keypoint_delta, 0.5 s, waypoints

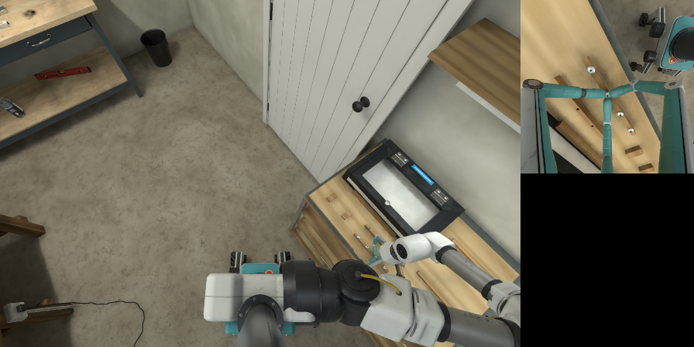R 468 1114 105, -1 100 0, -91 -1 42, 7, tips 0 -9 167, 9 5 167, -9 5 167. Base. Camera 1950, -1 92 40, 100 1 0

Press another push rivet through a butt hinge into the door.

R500500500493500503506500497t500503498i495497497m504498498 B500500500
